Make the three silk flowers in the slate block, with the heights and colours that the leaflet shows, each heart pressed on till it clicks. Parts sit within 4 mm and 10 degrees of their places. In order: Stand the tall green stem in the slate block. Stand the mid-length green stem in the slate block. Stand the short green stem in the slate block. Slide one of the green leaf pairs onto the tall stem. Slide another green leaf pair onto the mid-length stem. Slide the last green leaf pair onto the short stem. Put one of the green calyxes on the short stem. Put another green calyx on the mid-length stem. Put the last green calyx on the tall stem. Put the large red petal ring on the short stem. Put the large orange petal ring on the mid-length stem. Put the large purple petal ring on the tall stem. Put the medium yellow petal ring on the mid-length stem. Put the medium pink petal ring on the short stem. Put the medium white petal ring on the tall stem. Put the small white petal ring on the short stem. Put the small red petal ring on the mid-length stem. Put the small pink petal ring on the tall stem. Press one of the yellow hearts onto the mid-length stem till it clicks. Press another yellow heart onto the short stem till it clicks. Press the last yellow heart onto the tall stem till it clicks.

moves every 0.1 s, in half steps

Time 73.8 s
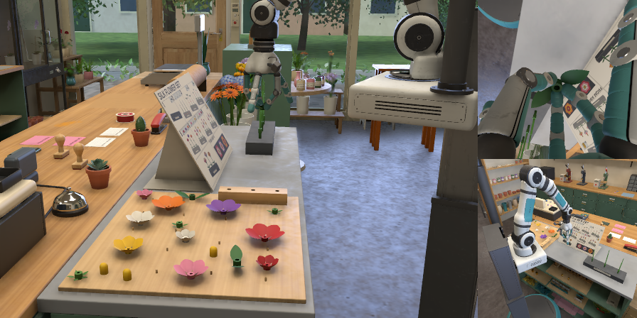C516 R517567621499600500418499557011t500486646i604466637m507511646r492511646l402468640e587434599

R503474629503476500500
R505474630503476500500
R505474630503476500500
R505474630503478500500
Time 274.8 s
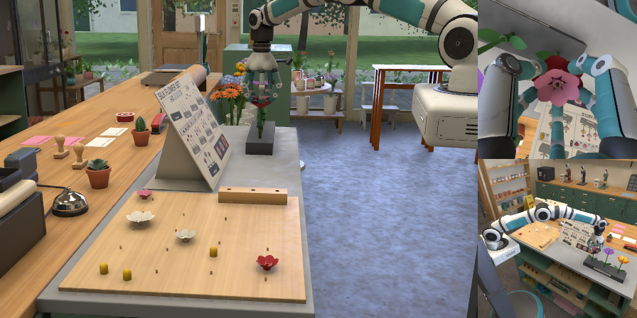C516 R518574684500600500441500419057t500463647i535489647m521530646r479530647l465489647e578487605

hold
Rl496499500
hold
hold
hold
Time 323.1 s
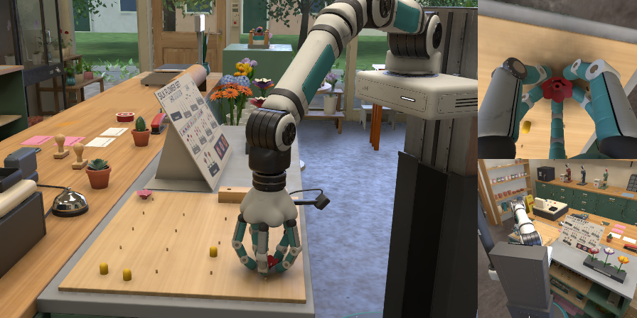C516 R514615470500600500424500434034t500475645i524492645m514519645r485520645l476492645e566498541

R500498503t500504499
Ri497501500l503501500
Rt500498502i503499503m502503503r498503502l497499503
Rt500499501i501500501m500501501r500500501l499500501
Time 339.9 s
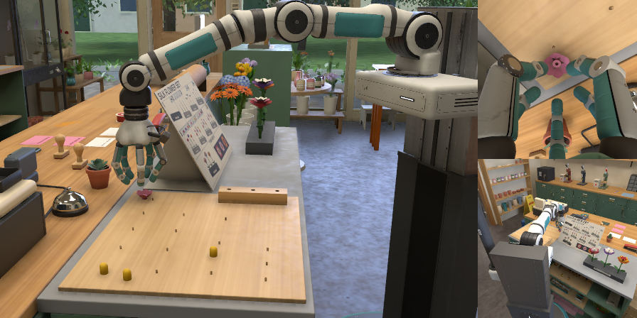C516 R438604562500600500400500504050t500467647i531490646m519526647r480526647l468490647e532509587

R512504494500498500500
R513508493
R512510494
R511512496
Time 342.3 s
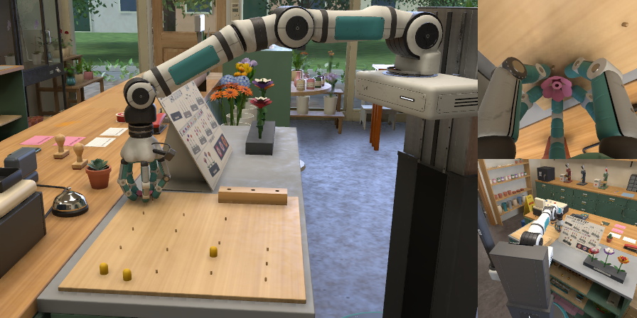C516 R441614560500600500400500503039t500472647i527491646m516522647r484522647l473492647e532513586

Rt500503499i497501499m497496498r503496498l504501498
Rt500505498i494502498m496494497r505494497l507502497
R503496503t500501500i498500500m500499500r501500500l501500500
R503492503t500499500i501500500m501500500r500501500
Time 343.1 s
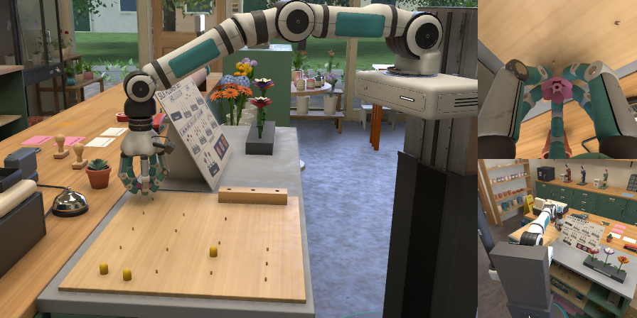C516 R441609560500600500400500503034t500475647i524492646m514520646r485520646l477492647e532509586

R503468503
R503472503r500501500
R503482503
R502490501
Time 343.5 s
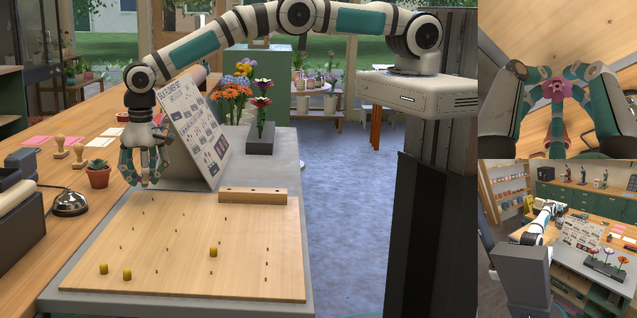C516 R441605560500600500400500503035t500474647i524492647m515520647r485520647l476492647e533505586

hold
hold
hold
R519492492
R541486482
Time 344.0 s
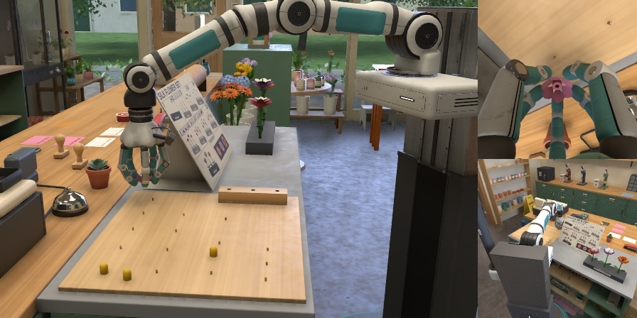C516 R442604559500600500400500503035t500474647i524492647m515520647r485521647l476492647e533503586

R563476474
R579470469
R594462473
R605456485
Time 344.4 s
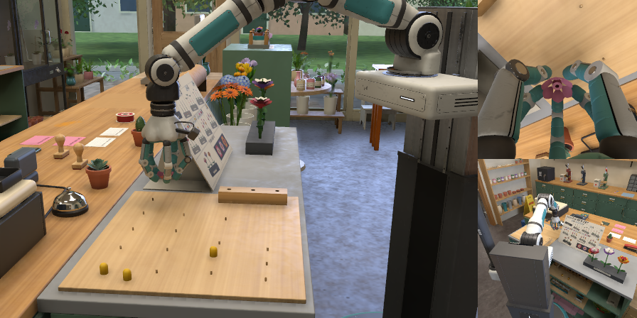C516 R455600553500600500400500503035t500474647i524492647m515520647r485521647l476492647e541482583

R609448506
R608444529
R600442555
R587444576
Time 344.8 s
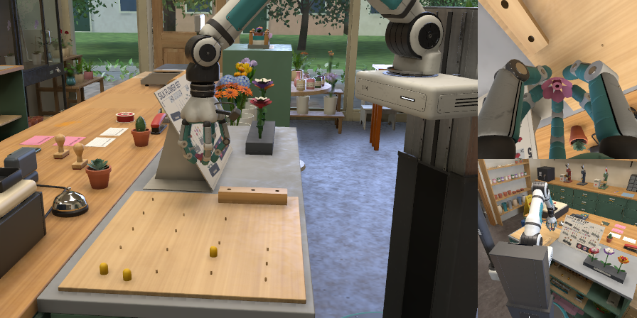C516 R481587558499600500400499503035t500474647i524492647m515520647r485521647l476492647e555459586

R575448592
R563450603
R553452610
R545456616
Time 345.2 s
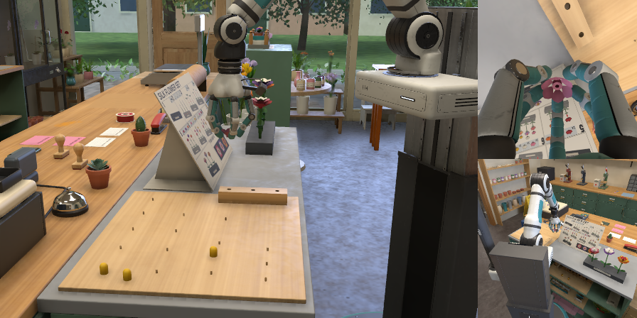C516 R495576578499600499400499503035t500474647i524492647m515520647r485521647l476492647e569445598

R538458621
R532460622501502498500
R528462624
R524466625
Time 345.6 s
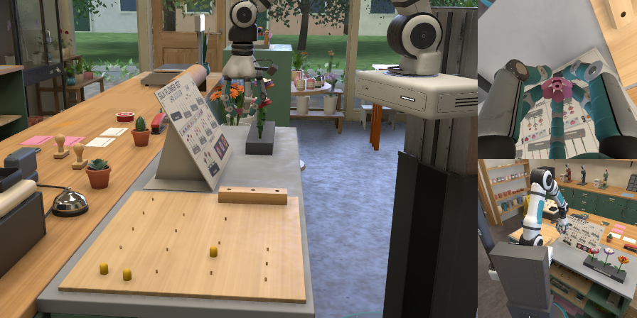C516 R503568604499600499400499504035t500474647i524492647m515520647r485521647l476492647e580438608

R520468627
R519468629
R519468629
R516470629
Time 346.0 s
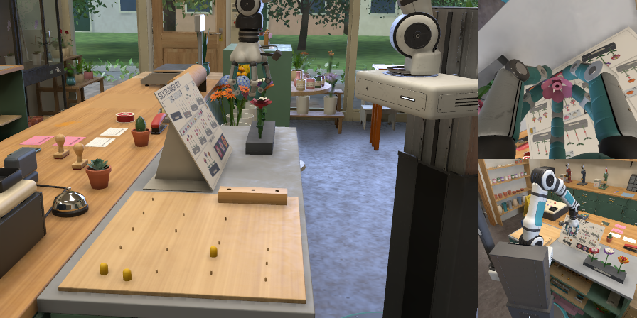C516 R507561631500600499400500504035t500474647i524492647m515520647r485521647l476492647e586435616

R513472629
R513474629501502498500
R513476629
R512476631
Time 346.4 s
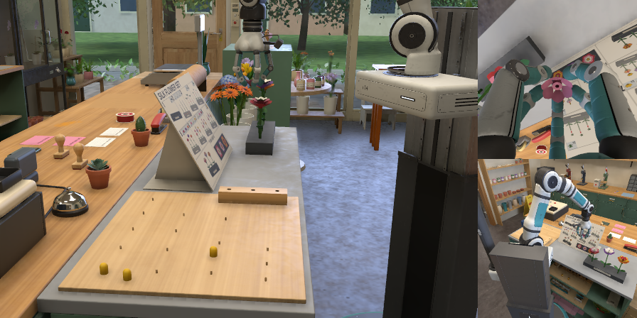C516 R510557654500600499400500505035t500474647i524492647m515520647r485521647l476492647e587436624

R512478631
R512480631
R513484629
R517486628
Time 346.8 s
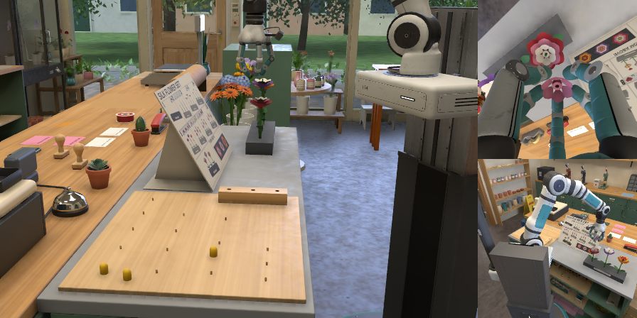C516 R513552686500600499400500505035t500474647i524492647m515520647r485521647l476492647e584439634

R521490623
R523494614
R522498593
R520502560
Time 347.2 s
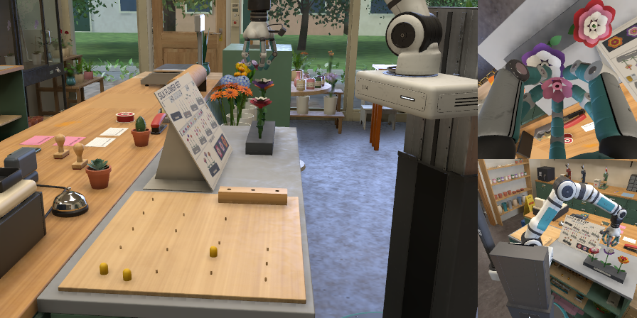C516 R517551710500600499400500505035t500474647i524492647m515520647r485521647l476492647e582445645

R515502533
hold
hold
hold
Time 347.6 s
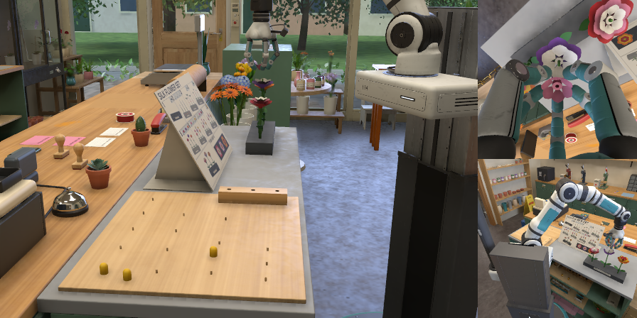C516 R519551714500600499400500505035t500474647i524492647m515520647r485521647l476492647e582446647

hold
hold
R500498497
R499498494
R501498496
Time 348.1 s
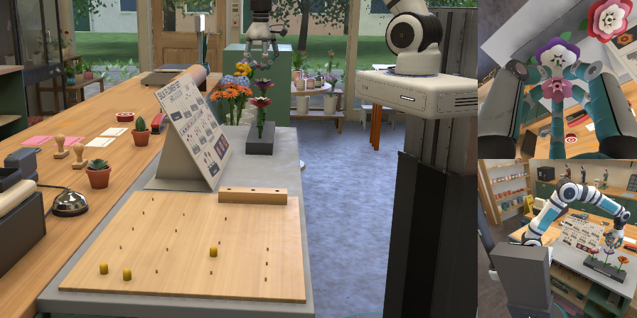C516 R518552714500600499400500505035t500474647i524492647m515520647r485521647l476492647e582446647

hold
hold
R505502497
R509508492
R510512490
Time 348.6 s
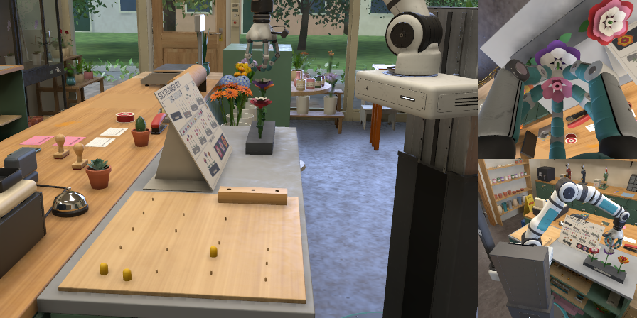C516 R519553713500600499400500505035t500474647i524492647m515520647r485521647l476492647e582446647

R510514490
R509516492
R506518492
R504518495
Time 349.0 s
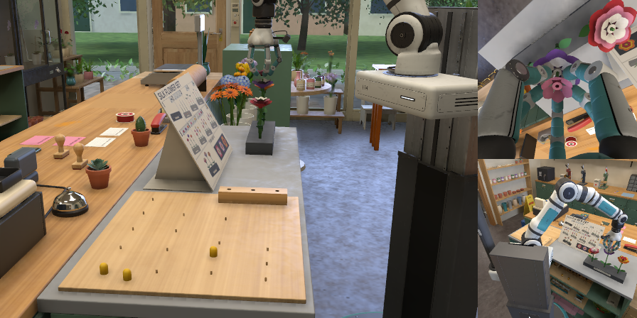C516 R521557712500600499400500505035t500474647i524492647m515520647r485521647l476492647e582446647

R501516498
R501512498
R501510498
R503508497
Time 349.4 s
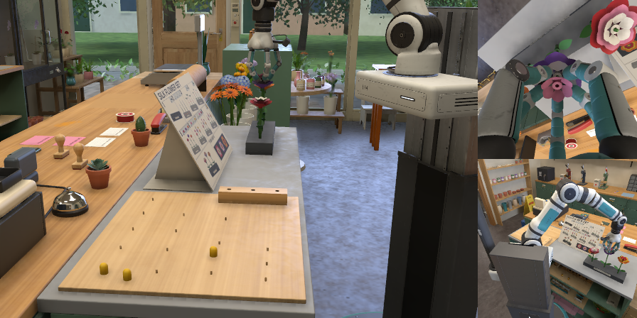C516 R521560712500600499400500505035t500474647i524492647m515520647r485521647l476492647e581446648

R503506497
hold
R501500498
hold
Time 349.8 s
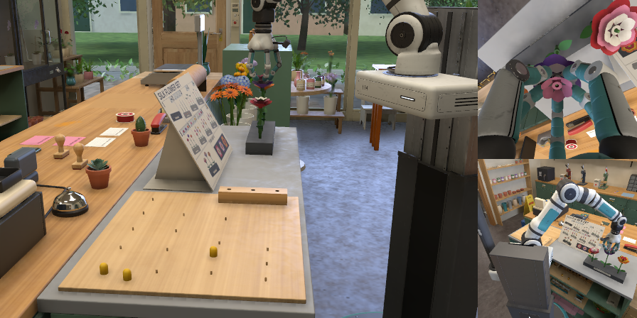C516 R521561712500600499400500505035t500475647i524492647m515520647r485521647l476492647e581447648

hold
Rt500499500i501500500m501501500r499501500l499500500
Rt500495500i504498500m503504500r497504500l496498500
Rt500492500i506498500m505507500r496505500l494498500
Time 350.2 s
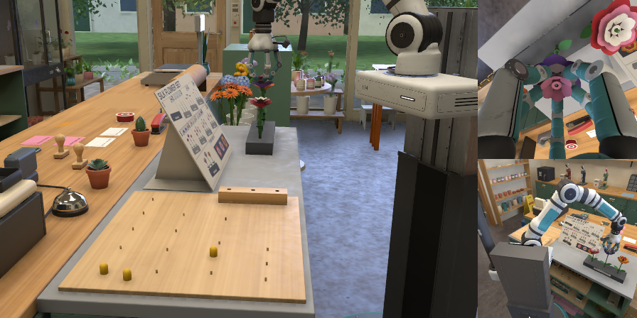C516 R521561712500600499400500505037t500473646i526492646m515521646r484522646l474492647e581447648

Rt500491500m506508500r496505500
Rt500492500i505499500m505507500r496505500l496499500
Rt500496500m504506500l497499500
Rt500501500i504498501m503504501r499502501l496498501
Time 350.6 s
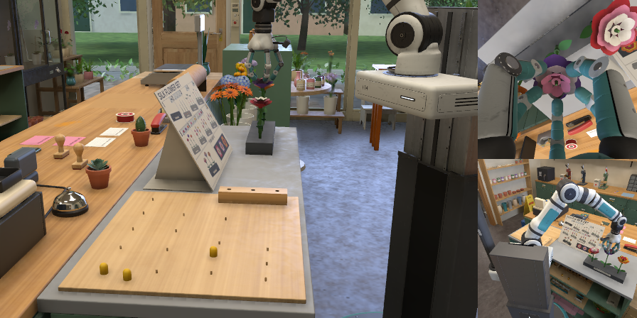C516 R521561712500600499400500505052t500465646i530491646m520528646r481526646l471491646e581447648

Ri502499501m500500501r500500501
Rt500503500i500500501m498497500l499500500
Ri499500500m498497500r501499500
Rl501500500
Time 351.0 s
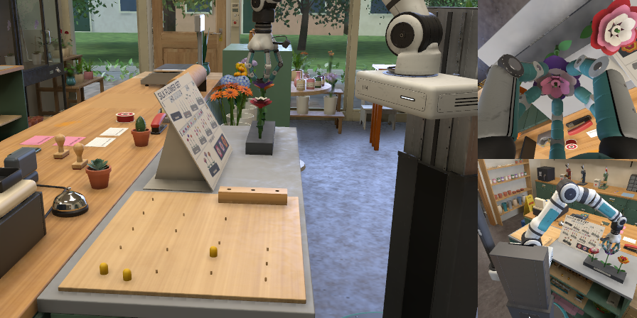C516 R521561712500600499400500505049t500468646i531490647m520527646r481526647l469490647e581447648

Rm499499500
R501492498t500502500i497501500m499498500r502497500l503501500
R501478498t500505500i495502500m497496500r503495500l505502500
R500468490t500508500i495502500m495493500l505502500
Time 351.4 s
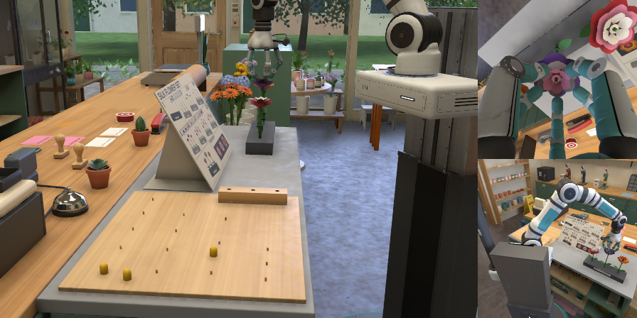C516 R520558712500600499400500505043t500471646i528491647m518524646r483523647l472491647e582446648

R498470470500498500500t500504500i495502500m497496500r503495500l505502500
R494480441500496500500t500504500i495502500m497496500r504495500l505502500
R488494407500494500500t500501500i497501499m499498499r502497499l503501499
R484504384500490500500t500511495i485505492m490487493r510487492l515505492
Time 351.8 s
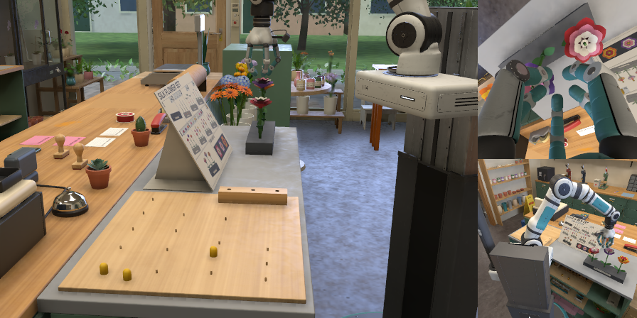C516 R518555697500600500400500501032t500476646i523493646m514520646r486518646l477493646e584442640

R483510372500488500500t500501500i498501500m499499500r501499500l502500500
R482514370500486500500t500504498i493502497m496495497r505494497l507502497
R482516370499484502500t500511494i484505491m491488491r510487490l515505491
R482518370497484500500t500498502i503499502m502503502r497504502l496499502
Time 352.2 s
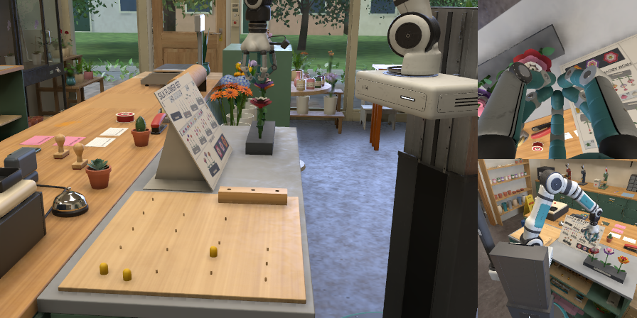C516 R514559669500600500400500490008t500486642i510497640m507510640r494508640l490496640e586437629

R482520370497482500500t500502500i497501499m498497499r502497499l503501499
R482522370499482502500t500492505i511497506m506508506r493509506l489497506
R483524372499482502500
R483524372498480499500
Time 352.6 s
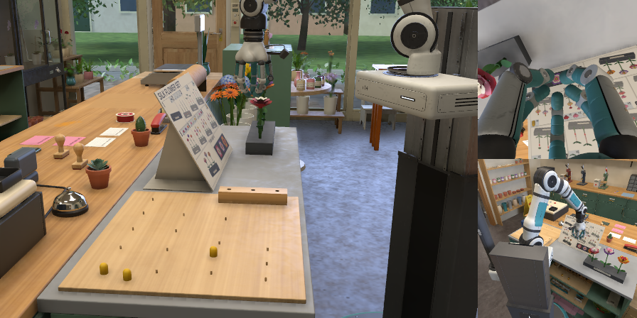C516 R510564640500600500403500477025t500479646i519494646m512516646r489516646l481494646e586436620

R483524372498478499500
R481524371497478500500
R481524371499478502500
R483526372499476502500
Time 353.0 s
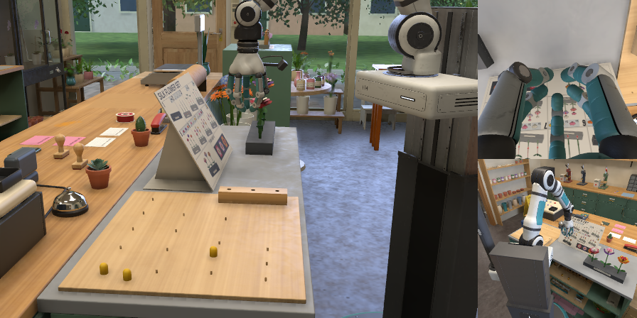C516 R506569612500600501408501461028t500478647i520494646m513518647r487517646l479493646e581437612

R481526374497476500500
R480526373497476500500
R480528373497478500500
R481528374497478500500
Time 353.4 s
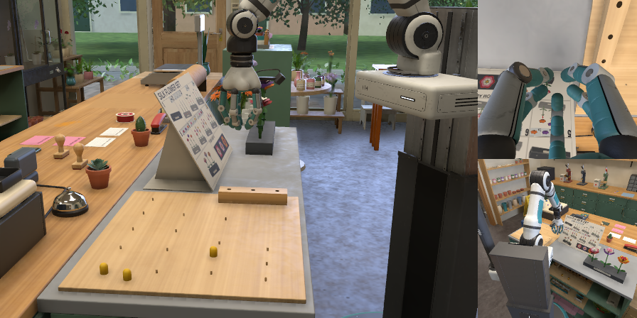C516 R502575588501600501415501447028t500478647i520494646m513518647r487517646l479493646e574441602

R481528374497476500500
R480528373499476502500
R480528373499478502500
R481528374497478500500
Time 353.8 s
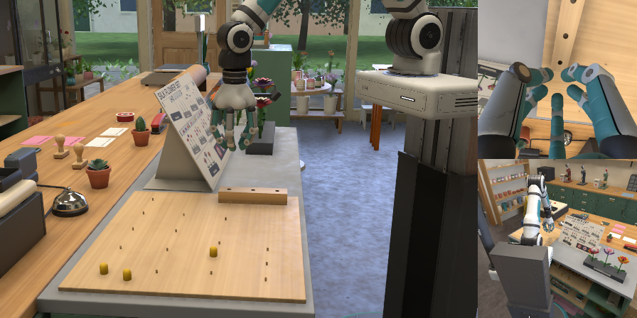C516 R497582556500600501427501432028t500478647i520494646m513518647r487517646l479493646e566449589

R480528376497480500500
R480530376497480500500
R480530376497480500500
R480530376499482502500
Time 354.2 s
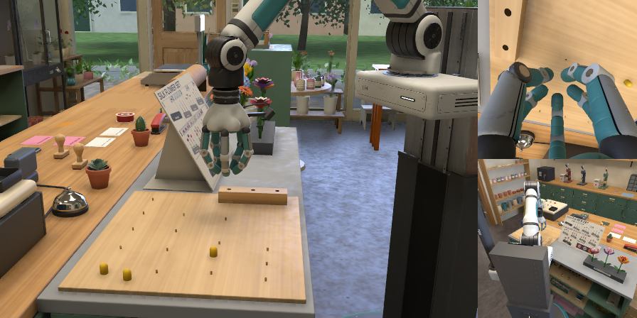C516 R493589529501600500438501422028t500478647i520494646m513518647r487517646l479493646e560461574

R480532376499484502500
R480532376497484500500
R482532377497486500500
R482532382499488502500
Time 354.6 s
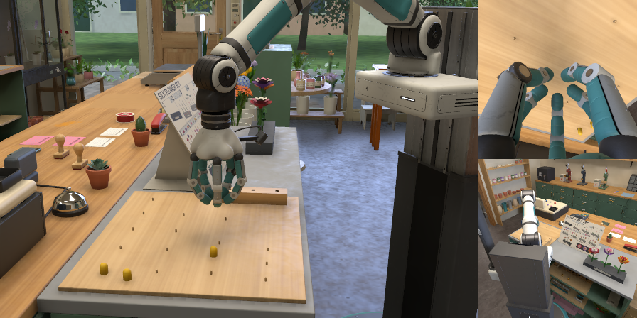C516 R489596501501600501447501415028t500478647i520494646m513518647r487517646l479493646e556479560

R484532396497490503500
R485530411496492502500
R489524434497494500500
R494518457
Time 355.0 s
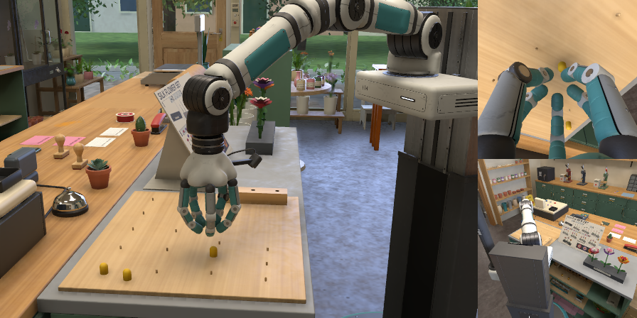C516 R486603483501600500451500413028t500478647i520494646m513518647r487517646l479493646e554500550

R496510479
hold
hold
hold
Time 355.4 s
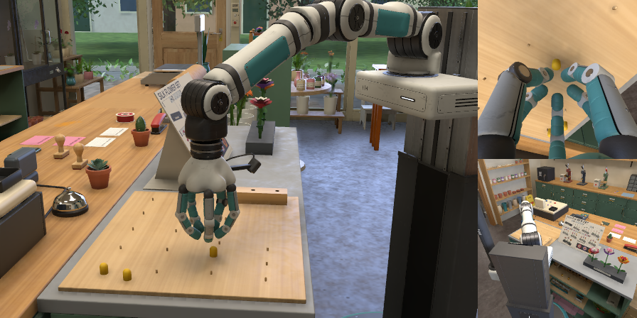C516 R486604481500600500451500413028t500478647i520494646m513518647r487517646l479493646e554506549

hold
hold
R503496505
R504496508
hold
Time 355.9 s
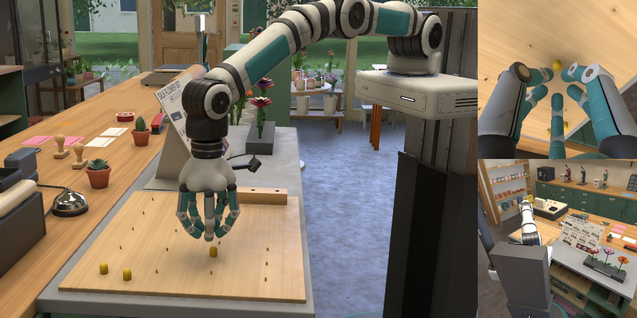C516 R486603482500600500451500413028t500478647i520494646m513518647r487517646l479493646e554504549

hold
hold
R508504506
R514512509
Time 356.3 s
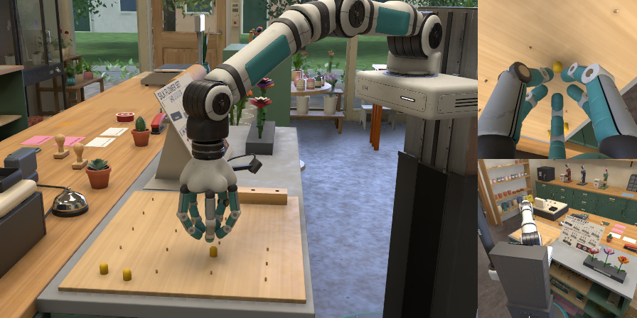C516 R487605482500600500451500413028t500478647i520494646m513518647r487517646l479493646e554504549

R515516507
R511520506
R506522505
R503524505
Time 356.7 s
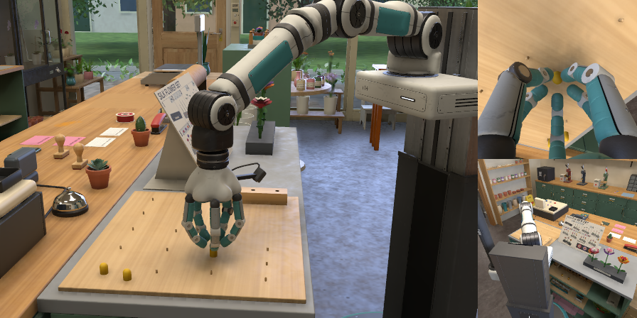C516 R488610483500600500451500413028t500478647i520494646m513518647r487517646l479493646e555504549

R500522503
R500518503
hold
R503500503
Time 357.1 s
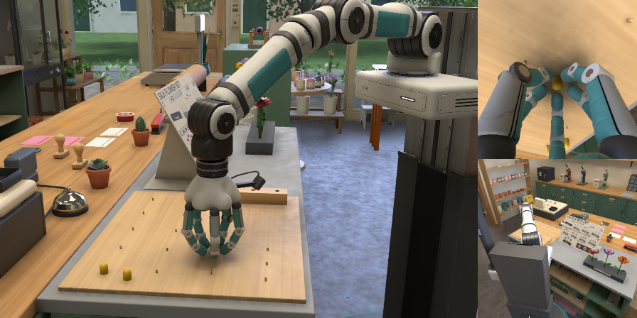C516 R488613483500600500451500413028t500478647i520494646m513518647r487517646l479493646e554507548

hold
hold
Rt500503500i499500500m499499500r501499500l501501500
Rt500506500i496501500m497496500r503496500l504502500
hold
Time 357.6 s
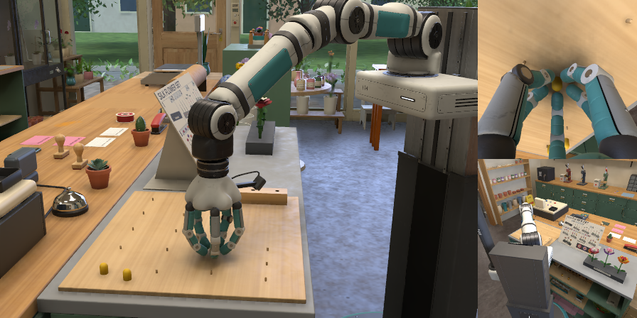C516 R488613483500600500451500413022t500482647i519494647m512516647r489516647l481494647e554507548

Rt500506500i495501500m497496500r503496500l505501500
Rt500506500i495502500m497496500r503496500l505501500
Rt500506500i495502500m497496500r503496500l505501500
Rt500506500i495502500m497495500r503496500l505502500
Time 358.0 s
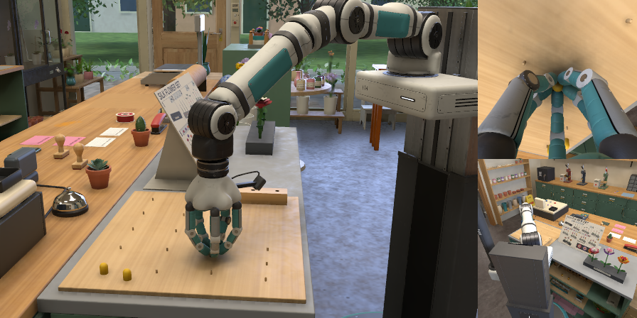C516 R488613483500600500451500413013t500487648i514496647m509512647r491512647l486495647e554507548

Rt500501499i495502500m499499500r500500499l505502500
Rt500504498i498501499m498497498r502498498l502501499
Rt500509495i492503495m494492494r506492495l508502495
Rt500513493i486504490m490486490r510486491l514504490
Rt500516491i482505488m488483487r512483488l518505488
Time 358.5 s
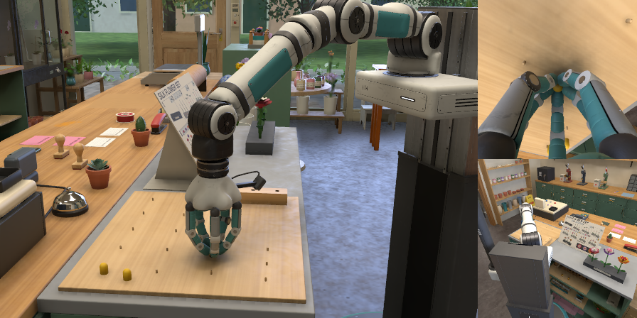C516 R488613483500600500451500413011t500489647i512497647m508512647r492511647l488496646e554507548

Rt500515491
Rm488484488
Rl517506489
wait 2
R502476504
R501454506
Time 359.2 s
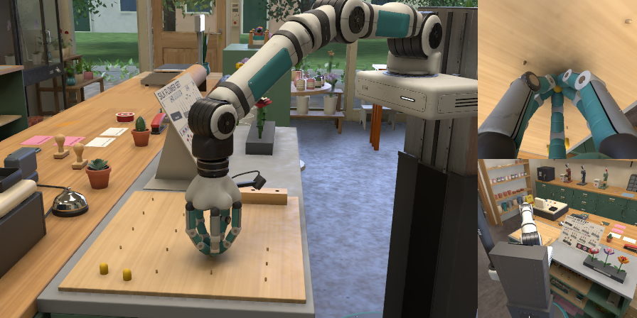C516 R488612483500600500451500413010t500489647i511497646m508511647r492511647l488496646e555506549

R503432513
R506424528500502500500
R507418555500504500500
R512422584500506500500
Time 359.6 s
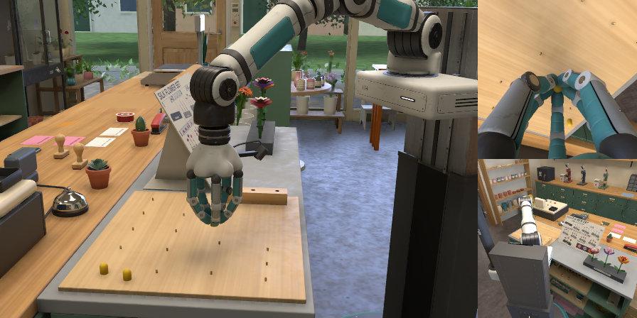C516 R489596489500600499450499413010t500489647i511497646m508511647r492511647l488496646e556489553

R514430604500508500500
R516438614501508498500
R517446619501508498500
R517452619501510498500
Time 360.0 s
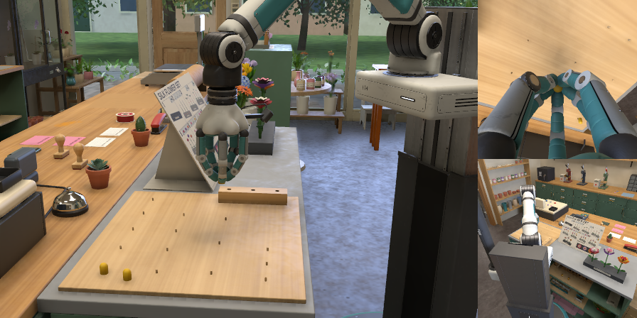C516 R492583512500600499445499416010t500489647i511497646m508511647r492511647l488496646e561466566

R517456622501512498500
R517458625501512498500
R516462626503512500500
R516464626503512500500
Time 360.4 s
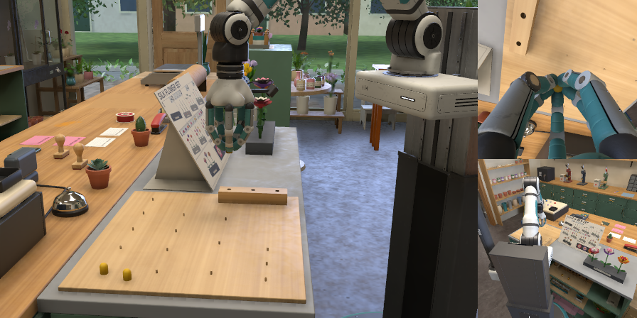C516 R496574538500600499438499422010t500489647i511497646m508511647r492511647l488496646e567451581

R517466625501512498500
R517468625501514498500
R516470626501514498500
R515472628501514498500i483505489m487485488r512484488
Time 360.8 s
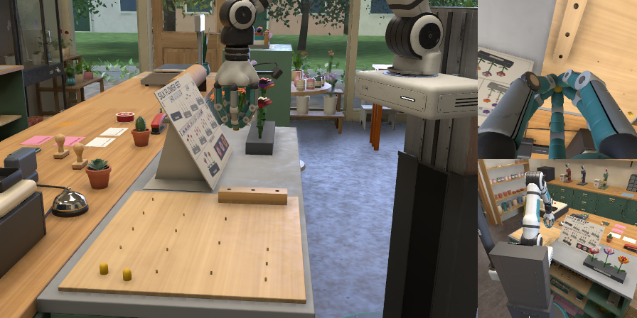C516 R499568565500600499430499428010t500489647i511497646m508511647r492511647l488496646e575442594

R516474629503516500500
R517474628503516500500
R517474628500514500500
R515476628500514500500
